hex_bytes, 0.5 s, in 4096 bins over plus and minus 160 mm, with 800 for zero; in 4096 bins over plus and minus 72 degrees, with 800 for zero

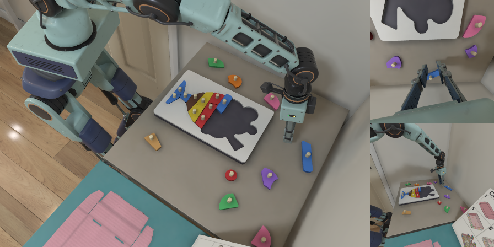R 313 814 462, 18 98 -5, 33 -1 94, 29. Base. Camera 1634, 0 86 52, 100 0 0

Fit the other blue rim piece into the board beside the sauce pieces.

4F86FE93F80F7A9837C94800800800
